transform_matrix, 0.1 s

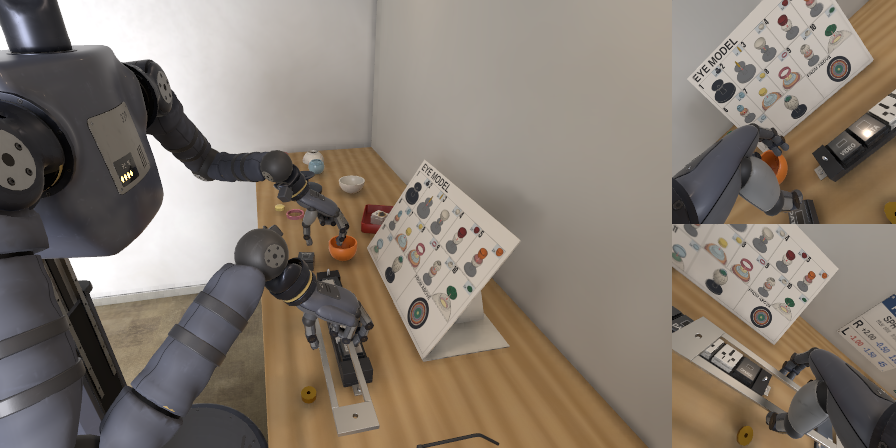R 440 -125 124, 0 -1 -100, 99 14 0, 53, tips 15 13 124, 23 81 126, 6 81 126, -10 43 56, -22 42 51. L 435 225 108, 0 0 -100, -100 -4 0, 58, tips 15 -10 124, 24 -84 125, 7 -83 126, -10 -40 66, -21 -39 59. Base. Camera 415 -594 610, 5 87 -49, 100 -6 -1
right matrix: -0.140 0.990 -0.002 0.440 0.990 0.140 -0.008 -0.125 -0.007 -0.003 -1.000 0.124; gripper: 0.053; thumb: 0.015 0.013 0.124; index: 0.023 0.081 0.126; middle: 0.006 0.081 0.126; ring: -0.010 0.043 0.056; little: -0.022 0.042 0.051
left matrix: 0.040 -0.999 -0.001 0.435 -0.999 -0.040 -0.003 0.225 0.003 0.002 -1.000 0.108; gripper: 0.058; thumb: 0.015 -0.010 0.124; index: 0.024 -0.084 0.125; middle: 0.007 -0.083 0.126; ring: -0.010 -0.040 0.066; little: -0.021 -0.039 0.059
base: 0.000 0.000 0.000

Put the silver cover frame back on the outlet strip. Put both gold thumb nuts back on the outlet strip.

right matrix: -0.140 0.990 -0.001 0.447 0.990 0.140 -0.006 -0.076 -0.006 -0.001 -1.000 0.119; gripper: 0.038; thumb: 0.016 0.037 0.120; index: 0.022 0.069 0.123; middle: 0.006 0.068 0.122; little: -0.021 0.041 0.051
left matrix: 0.014 -1.000 -0.002 0.427 -1.000 -0.014 -0.003 0.272 0.003 0.002 -1.000 0.113; ring: -0.010 -0.040 0.065; little: -0.021 -0.040 0.060
